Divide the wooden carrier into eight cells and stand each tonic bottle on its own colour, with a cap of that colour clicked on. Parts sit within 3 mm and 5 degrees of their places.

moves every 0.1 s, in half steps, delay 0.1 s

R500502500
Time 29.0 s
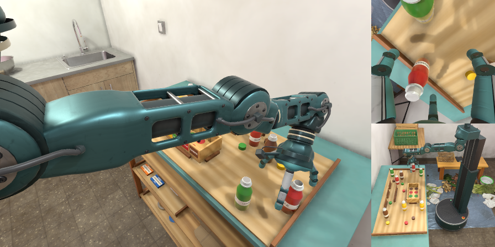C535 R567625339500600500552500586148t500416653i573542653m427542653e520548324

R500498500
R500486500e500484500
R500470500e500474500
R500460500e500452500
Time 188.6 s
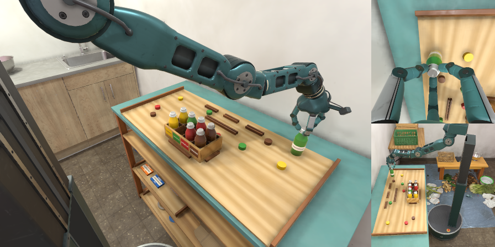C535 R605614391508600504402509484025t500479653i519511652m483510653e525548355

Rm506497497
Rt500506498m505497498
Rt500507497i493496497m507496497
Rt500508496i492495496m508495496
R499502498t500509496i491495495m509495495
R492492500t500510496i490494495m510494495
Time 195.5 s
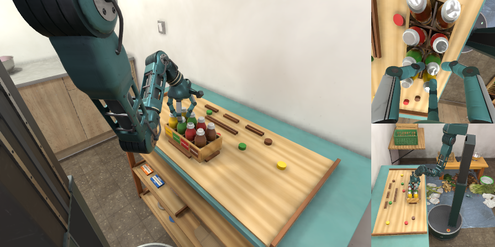C535 R490610414501600500409501459041t500471652i525514652m476514652e464586349

R557476505500488500500
R583480509500484500500
R600490510500482500500
R602506510500482500500
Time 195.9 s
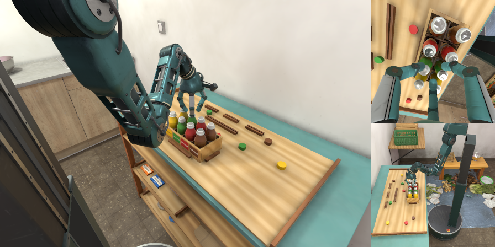C535 R507605416500600499414500449041t500471652i525514652m476514652e471583354

R593530508502484499500
R578556506502486499500
R557580503502488499500
R540594502502492499500
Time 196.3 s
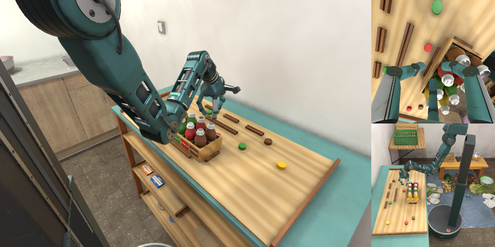C535 R523613418500600499420499440041t500471652i525514652m476514652e477581354

R529598500502494499500
R521588501
R513566501501498498500
R506542498
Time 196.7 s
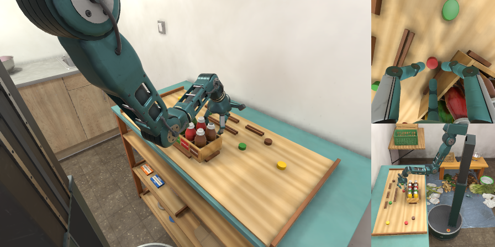C535 R529632419499600500422499437041t500471652i525514652m476514652e479582352

R501520498
hold
hold
hold
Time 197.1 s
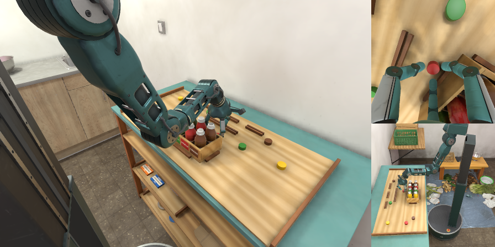C535 R529636419500600500422500437041t500471652i525514652m476514652e479582352

R499514498501498502500t500501500
R498528499t500505500i496498500m503498500
R499526498
R499516498t500505500
